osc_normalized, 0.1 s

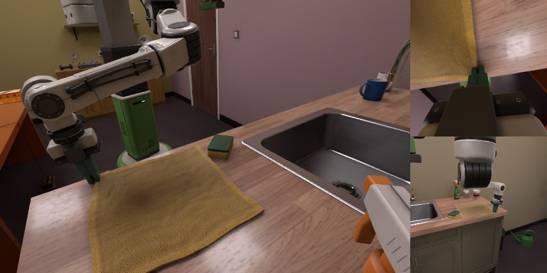R 575 -472 925, 4 11 -99, -35 -93 -12, 5. Camera 1087 -566 1251, -62 63 -46, 73 69 -5

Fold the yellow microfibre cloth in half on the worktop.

[-0.003, 0.006, 0.006, 0.000, 0.000, 0.000, 0.87]
